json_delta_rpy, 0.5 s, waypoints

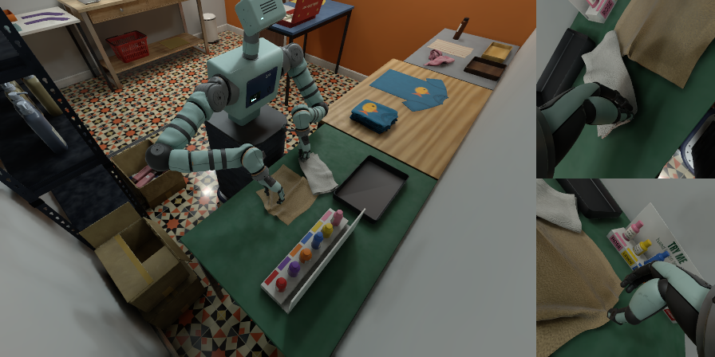R 432 -284 82, 0 0 -100, 99 14 0, 40, tips 13 13 104, 18 66 105, 3 66 105. L 337 17 32, -30 7 -95, -93 20 30, 0, tips 14 -46 103, 19 -58 105, 3 -55 104. Base. Camera 777 -708 848, -42 48 -77, 74 67 1

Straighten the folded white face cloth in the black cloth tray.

{"right": {"position": {"x": 25.9, "y": 166.1, "z": -5.6}, "rotation": {"roll": -0.1, "pitch": 0.0, "yaw": 24.7}, "thumb": {"thumb_x": 0.2, "thumb_y": -0.4, "thumb_z": -0.1}, "index": {"index_x": 0.0, "index_y": 0.3, "index_z": 0.1}, "middle": {"middle_x": 0.0, "middle_y": 0.0, "middle_z": 0.2}}, "left": {"position": {"x": 6.0, "y": 83.6, "z": 27.5}, "rotation": {"roll": -0.7, "pitch": -2.6, "yaw": 0.1}, "thumb": {"thumb_x": 2.1, "thumb_y": -21.5, "thumb_z": -12.1}, "index": {"index_x": -2.0, "index_y": 17.2, "index_z": -5.5}, "middle": {"middle_x": 0.0, "middle_y": 2.8, "middle_z": -1.6}}, "base": {"forward": -0.1, "left": 0.1, "turn_left": 0.0}}
